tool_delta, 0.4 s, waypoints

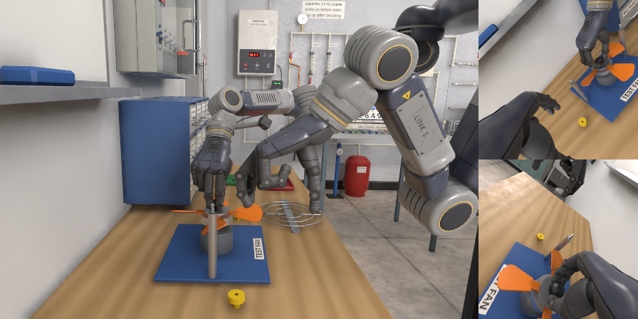R -41 242 688, 0 100 1, -20 1 -98, 19, tips 16 31 124, 23 64 124, 6 66 125, -10 43 56, -22 42 51. L 66 162 473, 0 100 0, 96 0 -27, 84, tips 15 3 125, 24 -96 126, 6 -96 125, -10 -40 66, -21 -39 59. Base. Camera 359, 0 21 98, 100 -2 0

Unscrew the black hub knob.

R500499500499500479502t500498500i500502500m500502500r500500500l500500500 L500500500500500500501t500500500i500500500m500500500r500500500l500500500 B500500500
